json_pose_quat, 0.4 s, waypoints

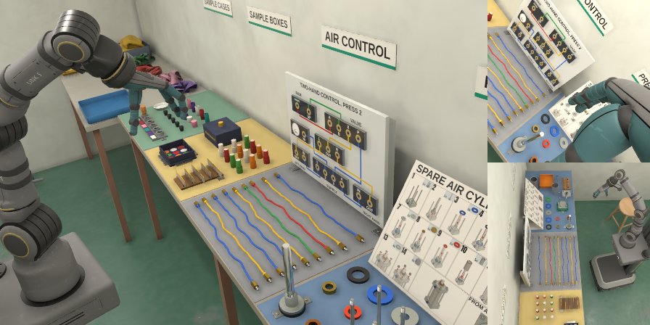R 313 -239 544, 0 0 -100, 100 0 0, 81, tips 13 -10 103, 18 89 104, 3 90 105. Base. Camera -12 -1018 881, 48 74 -48, 80 -59 -12
{"arm": {"position": [0.313, -0.239, 0.544], "rotation": [0.000, 0.707, 0.707, 0.000], "gripper": 0.081, "thumb": [0.013, -0.010, 0.103], "index": [0.018, 0.089, 0.104], "middle": [0.003, 0.090, 0.105]}, "base": [0.000, 0.000, 0.000]}

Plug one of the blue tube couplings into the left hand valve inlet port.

{"arm": {"position": [0.312, -0.240, 0.544]}, "base": [0.018, 0.014, -0.011]}
